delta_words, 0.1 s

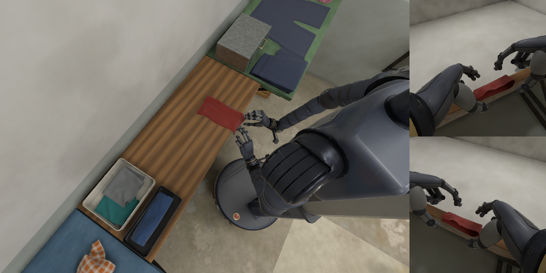R 290 886 463, -98 17 6, -17 -98 1, 69, tips 15 5 124, 24 89 125, 7 89 125, -10 40 66, -21 39 59. L 241 884 384, -50 17 85, 9 99 -15, 69, tips 15 -4 124, 24 -89 126, 7 -89 125, -10 -40 66, -21 -39 60. Base. Camera 876, 6 92 38, 100 -7 0

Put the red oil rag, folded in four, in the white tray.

R left 11 away 3 tipaway 0 open 1i500500500m500500500r500501500l501500500 L left 7 away 10 tipaway 0 open 1t500500500i500500500m500500500l500500500
